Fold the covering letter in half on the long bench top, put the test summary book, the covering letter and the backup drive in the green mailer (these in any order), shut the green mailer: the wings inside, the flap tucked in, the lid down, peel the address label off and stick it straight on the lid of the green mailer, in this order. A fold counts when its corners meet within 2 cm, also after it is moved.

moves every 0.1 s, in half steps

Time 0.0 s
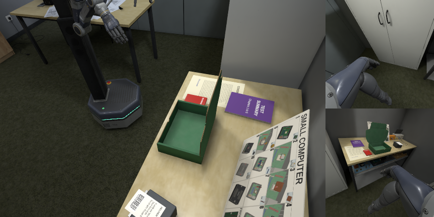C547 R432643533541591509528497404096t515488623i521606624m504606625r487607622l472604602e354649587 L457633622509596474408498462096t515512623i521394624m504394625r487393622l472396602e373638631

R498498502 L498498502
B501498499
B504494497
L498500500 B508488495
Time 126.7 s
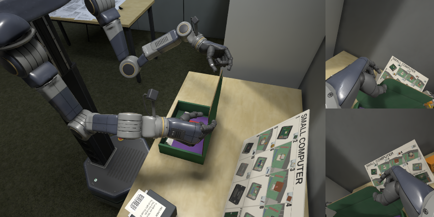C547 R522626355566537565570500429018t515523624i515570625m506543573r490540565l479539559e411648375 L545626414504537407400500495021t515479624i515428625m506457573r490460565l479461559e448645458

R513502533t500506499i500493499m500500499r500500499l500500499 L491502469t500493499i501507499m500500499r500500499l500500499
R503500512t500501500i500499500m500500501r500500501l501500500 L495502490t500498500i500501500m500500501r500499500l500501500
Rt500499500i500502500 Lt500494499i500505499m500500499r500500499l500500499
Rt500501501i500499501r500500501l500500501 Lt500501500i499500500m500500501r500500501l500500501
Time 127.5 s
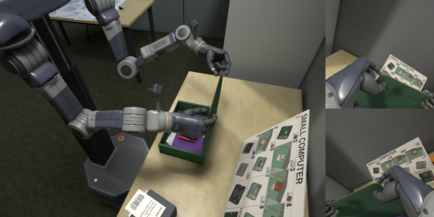C547 R524627359566537565570500429011t515528625i516565626m506543574r490540566l478539560e412649376 L544627410504537407400500495011t515472624i515434625m506457574r490460566l479461560e446645457

Rt500505500i500494500 Lt500496500i500505500
Rt500505500i501493500 Lt499495500i500506500
Rt500505500i501494500 L498498500i500506500
Rt500505500i501493500 Lt500496500i501506500
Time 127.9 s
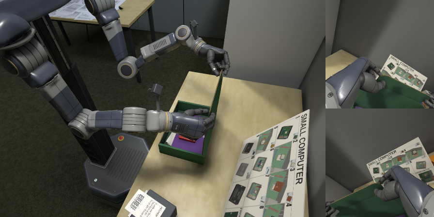C547 R524627359566537565570500429001t515534625i516557626m506543575r490540566l478539560e412649376 L544627410504537407400500495004t515467624i515440626m506457574r490460566l479461560e446645457

Rt500505500i501494499 Lt500496500i501506500
Rt499505500i500495499 Lt500495500i501506500
Rt500502499i500496499 Lt500495500i500506500
Rt501507497i501491497m500500498r500500498l500500499 Lt500498499i500503499
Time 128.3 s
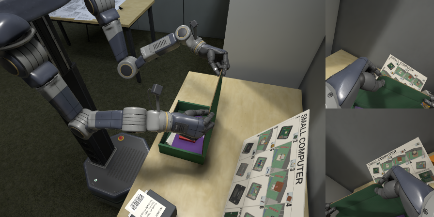C547 R524627359566537565570500429000t515538625i516554626m506543575r490540566l478539560e412649376 L544627410504537407400500495000t515464625i516446626m506457574r490460566l479461560e446645457

Rt501511496i502485495m500500497r500500497l501500497 Lt501494498i501506497m500500499r500500498l500500498
Rt502514495i503485494m500500497r500500497 Lt502489496i502510496m500500497r500500497l501500497
Ri502488495m500500497r500500497l501501497 Lt502487496i502508496
R498498502498500498500m500500497r500500497l501501497 L496498500500502498500t501486495i501507496m500500497r500500497l501499497
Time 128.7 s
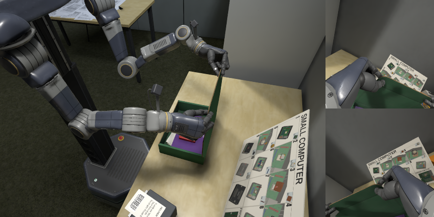C547 R524627359566537565571500429000t515537625i517551625m506543572r490540563l479539557e412649376 L544627410504537407400500495000t515465625i517450625m506457572r490460564l479461558e446645457

R496498502493498487500m500500497r500500497 L494498501496504484500t502487495m500500497r500500497
R494500503487496473500 L494500503493504471500t502487495m500500497l500500498
R490502503483492470500m500500497r500500497l500500498 L492502505493506467500t502489496i501508496m500500497r500500497l500500498
R488502505481490470500 L491502507493508467500m500500497l500500498
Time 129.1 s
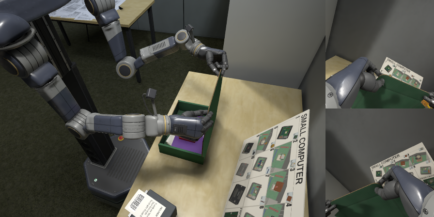C547 R524627359569533565572483433000t516538624i517552625m506543568r490540560l479540554e407650377 L543627410506533406401517499000t515461623i517448625m506457568r490460561l479460555e443648461

R486504505481490472500 L489502509495512466500i502510496m500500497r500499497l500499498
R484504506479488474500t500513495i502487495m500500497r500501498l500501498 L487504509499512466500t501490497m500500497r500499497l500499498
R484506506477488474500 L485506510498512464500
R484508506477490472500 L485508510498510464500m500499498r499499498l500499498
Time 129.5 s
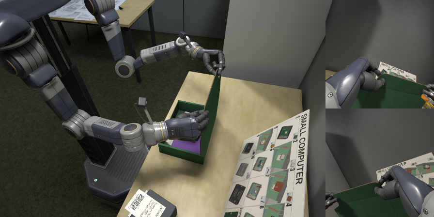C547 R521627360569529567572459443000t517538624i516552626m506544564r491541557l479541552e404651378 L541627411506529404409542507000t517461623i517448625m506457565r490459557l478459552e441649464

R483510506477492472500m500501498r499501499l500501499 L485510510498508464500
R483512508475492472500 L485512510498508464500
R485514508475494472500t497512496m500501499r499502499 L485514508498508464500t497491497m500499499r500498499
R487516507475494472500 L487514507500506464500
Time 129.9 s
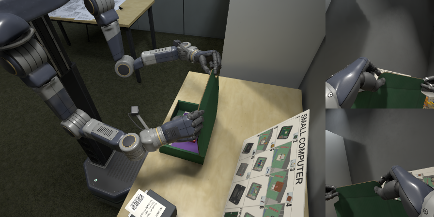C547 R517628361571525566563436457000t519539624i516552626m506545563r490542556l478542551e403651379 L537628412507525403424565511000t519460623i517447625m506455563r490458556l478459551e440650466

R487520507475494472500 L487518507500504464500
R487522507475496474500t494510496 L487520507500504464500t495493497i502513495
R488524505475496474500 L488522505500504464500
R488526505475498474500 L490524505500502464500
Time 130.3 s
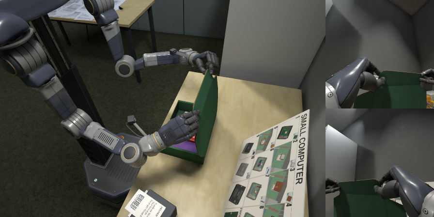C547 R514630362573522564551419470000t521541623i516554626m506545563r490543556l478542551e403651379 L534630414510522403443581512000t519458623i517445626m506455563r490457556l478459551e441649466

R490528505475500472500t491507497i503483494 L490526505502502464500t493496499
R490530505473500473500 L488526503502502464500
R492528505473500475500t491505498 L488528503502500466500
R492530505475500474500 L490528501502500466500
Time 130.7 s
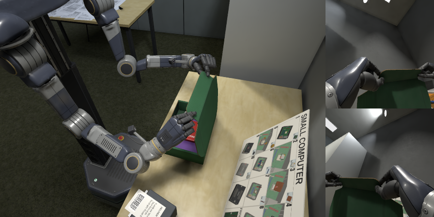C547 R511634363578517560530405489000t517542623i516555627m506545563r490543556l478542551e405651378 L532634415517517403470595512000t515458623i517444626m506455563r490457556l478459551e443649465

R493528507475500474500 L490528501502500464500t498496498
R493526507475502474500 L490526503500500464500
R492526505475502474500t499507497 L490526501500498464500t500495498
R496526504475504472500 L494526501500498464500t501494498
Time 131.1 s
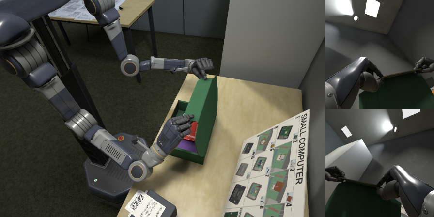C547 R510638364582512556510401505000t512540623i516554626m506545563r490543556l478542551e408650376 L530638415522511403496599511000t513460623i517446625m506455563r490457556l478459551e447647464

R498526504475504472500 L496526498500496464500
R500526502475504476500t501509497 L498526498501496466500
R500520502484502486500 L498520498502498480500t502493498
Rt503509497i503483493 L498512498503500494500t503493497
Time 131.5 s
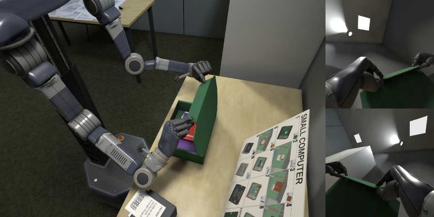C547 R510641364585504552492402520000t511539623i516555626m506545563r490543556l478542551e413648374 L530642415528504404519598510000t512460623i517445626m506455563r490457556l478459551e453645464

L498508498504502500500
hold
Rt504509497 Lt504493498
Rt503507498i502487495 Lt503495499i501511496
Rt501502500i501495499 Lt501498500i500504499
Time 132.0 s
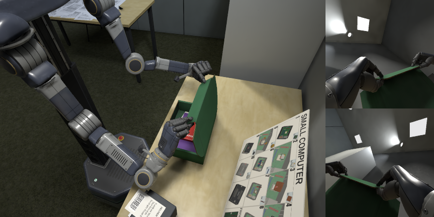C547 R510642364585504552492402521000t511539623i516555626m506545563r490543556l478542551e413648374 L530642416527504404520597510000t512461623i517445626m506455563r490457556l478459551e453645464

Rt500499500i500501500 L498506498t500501500i500499500
R498506504t500497500i500501500 Lt500502500i500498500
R499502506t500499500i500497499 L494502499t500500499i501503499
R497498506t500499500i500499499 Lt500501500i500502499
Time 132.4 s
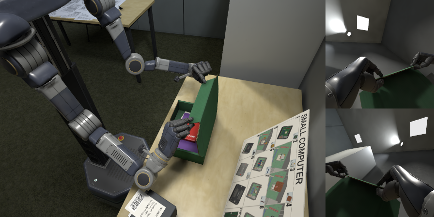C547 R510642364586504552492402521000t511538623i516557627m506545563r490543556l478542551e413648374 L530642415527505404519598511000t512462623i517442626m506455563r490457556l478459551e453646464

R492498503498498504500t500498500i500502499 L492496505500500502500t500504500i500499499
R477498490503498514500t501488501i499514498m500499504r500500503l500499503 L493494525505500512500t501511501i499489499m500500503r500501502l500501501
R461494476506498521500t502498501i499508498m500499506 L491490545508500519500t502504501i499494499m500499504r500503503l501503503
R451490469509498525500t503491500i499516496m500500505r500499503 L488488558508500523500t502509501i498489499m500500505r500501505l501502505
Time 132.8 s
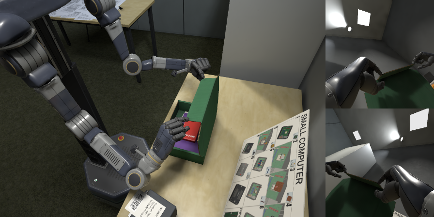C547 R505641360584512552503402518008t512532624i515566625m506544567r490542559l478541553e408650375 L529641422526512404509598515009t514469624i516434625m507454566r490459558l478461553e449647466

R452490467511500525500t502499500i499506497m500500503r501497504l501498503 L488490558509502525500i498494499m500501505r500501503
R461492468511500527500t502492500i500506500m500500502r500498504l501498503 L491492551511500527500t501507500i499495500m500501504r500501506
R471496469511500529500t501493500m500499505r500499504l500499502 L498494542511500529500t501506500r500501505l500499503
R479498470511500531500i501499501m500500505r500500502l500500502 L506498536511500531500i500499501m500500502r500501505l500500503
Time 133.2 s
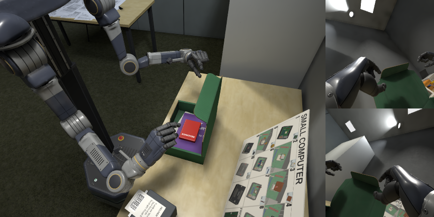C547 R497641353580525554524403509019t515524624i515573625m506543572r490540563l478539556e402651377 L528640432522525406489597523019t515476624i515428625m507456570r490460564l479460557e444650469

R487500471513500533500t500495500i500500501r500500502 L511502531511500533500t500504500i500498500m500500502r500500502
R489500473513500533500r500500502l501500502 L511502529513500533500m500500502r500500501
R489500473513500533500t500496500i500502500r500500502e495500486 L509500529513500533500t500503500i500498500m500500502l500500501e512496499
R487500473511500533500l500500502 L509500529513500533500
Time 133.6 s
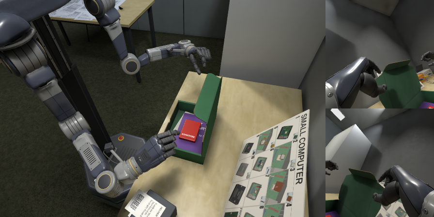C547 R494641347572539557547412500024t514520624i515574625m507544574r490540565l479539558e401651376 L530641439514539409465588532024t515480624i515426625m507456573r490460566l478461559e445650471

R487502471512500535500t500497500i500503500r500500501 L511500527511500533500t500503500i500497500
R491502473514500535500l500500501 L513500527511500533500i500498500m500501501
R495500474513500533500 L514500523511500533500
R510500481515500531500 L521500508510498535500
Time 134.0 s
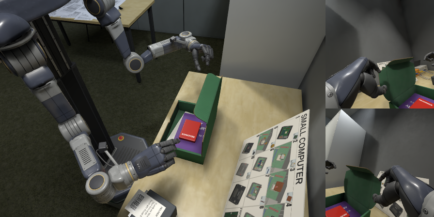C547 R493642341561550562568427492027t514518624i515576625m506544574r490540566l478539559e402650372 L533642444503549413445573539027t515482624i515424625m507457574r490460566l478461559e450648471

R525498485519502530500t501499500 L528500495508498535500
R531500489519504530500 L531500489508496535500
R533500489519504530500 L531500487508496535500
R533498489519506530500 L531498487505494534500
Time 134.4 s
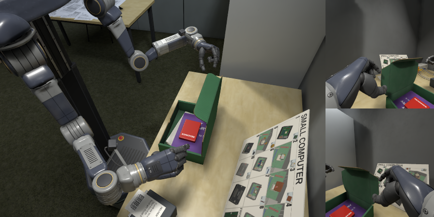C547 R500643338551553568582446480028t515517624i515576625m506544574r490540566l478539559e407648367 L540642441491553415426553541027t515482624i515424625m507457574r490460566l478461559e456646470

R531498489517506530500 L531498487507494533500
R531500489517506530500 L531500487507494533500
R531500491517506530500 L531500487507494533500
R531500491517506530500 L531500489507494533500
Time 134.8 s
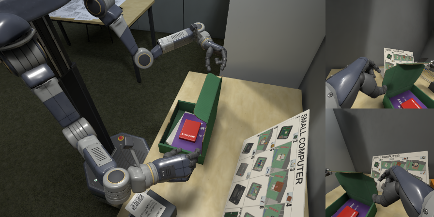C547 R506643336543554573590467472028t515517624i515576625m506544574r490540566l478539559e412645361 L546643439482553417415533540027t515482624i515424625m507457574r490460566l478461559e463642469

R531500489517508530500 L531500489507494533500
R531500489515508531500 L529500487509492533500
R527498491515508529500 L527500487509492531500
R516498494510504517500 L516498494506496519500
